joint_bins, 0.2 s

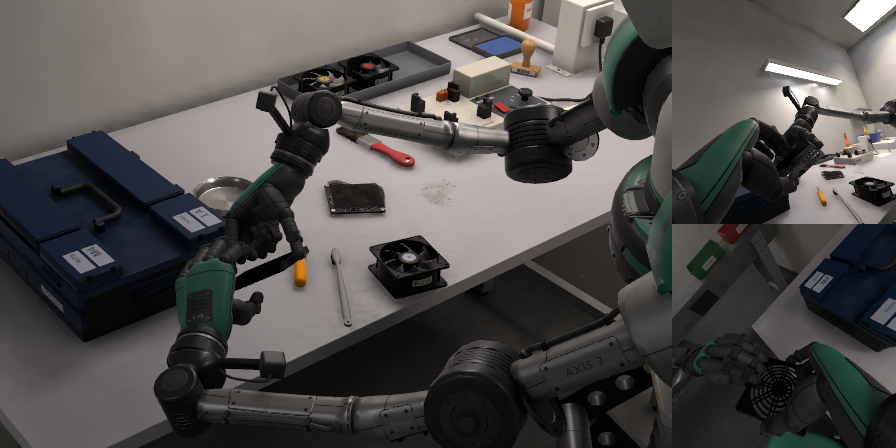R joints 33 36 -22 94 72 -74 56, 529 -126 167, -26 82 -52, 85 -6 -52, 65, tips 16 -8 124, 15 100 125, 6 45 63, -10 42 57, -22 41 51. L joints 51 -2 -21 34 117 -82 -80, 536 -81 177, -28 -88 -38, -31 46 -83, 36, tips 15 -21 124, 21 -73 125, 4 -72 125, -12 -73 122, -27 -75 109. Torso joints 272. Camera 350 1046 965, 6 -85 -53, -99 -10 4

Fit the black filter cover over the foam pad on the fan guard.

128 128 128 128 128 128 128 132 128 128 128 128 128 128 128 128 128 128 128 128 128 128 128 128 128 119 128 136 132 126 77 128 127 128 128 129 128 128 130 128 128 130 128 128 129 128 127
